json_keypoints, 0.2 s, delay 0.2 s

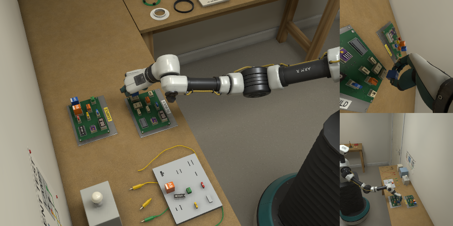R 571 -669 77, -11 -53 -84, 98 -20 0, 22, tips 15 27 124, 25 63 125, 7 64 125, -10 42 56, -22 42 51. Base. Camera 953 172 1140, -33 -51 -80, -84 55 -1
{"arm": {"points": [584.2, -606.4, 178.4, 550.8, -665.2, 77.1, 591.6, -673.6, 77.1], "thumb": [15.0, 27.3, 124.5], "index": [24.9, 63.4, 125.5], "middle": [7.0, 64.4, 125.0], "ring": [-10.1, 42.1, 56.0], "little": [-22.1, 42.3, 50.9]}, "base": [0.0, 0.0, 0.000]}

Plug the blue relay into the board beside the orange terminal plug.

{"arm": {"points": [584.1, -610.3, 163.1, 557.8, -670.5, 61.7, 584.2, -675.9, 61.7], "thumb": [20.5, 64.2, 108.5], "index": [21.1, 43.9, 117.7], "middle": [5.5, 46.7, 117.0], "ring": [-10.5, 41.6, 56.7], "little": [-21.8, 42.3, 50.8]}, "base": [0.0, -0.1, 0.000]}
